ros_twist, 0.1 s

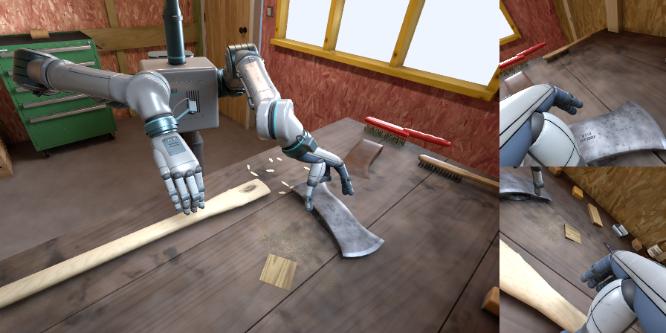R 620 -84 1048, 1 0 -100, 96 27 1, 72, tips 15 4 122, 21 91 122, 4 91 123, -12 92 120, -28 92 103. L 725 209 1038, 39 4 -92, 12 -99 0, 93, tips 15 10 122, 24 -104 119, 6 -105 123, -9 -31 78, -18 -32 71. Camera 1084 -144 1437, -76 33 -57, 37 93 4

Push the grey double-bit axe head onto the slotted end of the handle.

right_twist: {linear: {x: 0.000, y: 0.000, z: 0.000}, angular: {x: 0.00, y: 0.00, z: 0.00}}
right_gripper: {position: 0.072}
right_thumb: {thumb_x: 0.000, thumb_y: 0.000, thumb_z: 0.000}
right_index: {index_x: 0.000, index_y: 0.000, index_z: 0.000}
right_middle: {middle_x: 0.000, middle_y: 0.000, middle_z: 0.000}
right_ring: {ring_x: 0.000, ring_y: 0.000, ring_z: 0.000}
right_little: {little_x: 0.000, little_y: 0.000, little_z: 0.000}
left_twist: {linear: {x: 0.007, y: 0.033, z: -0.009}, angular: {x: -0.02, y: 0.14, z: -0.23}}
left_gripper: {position: 0.093}
left_thumb: {thumb_x: 0.000, thumb_y: 0.000, thumb_z: 0.000}
left_index: {index_x: 0.000, index_y: 0.000, index_z: 0.000}
left_middle: {middle_x: 0.000, middle_y: 0.000, middle_z: 0.000}
left_ring: {ring_x: 0.000, ring_y: 0.000, ring_z: 0.000}
left_little: {little_x: 0.000, little_y: 0.000, little_z: 0.000}
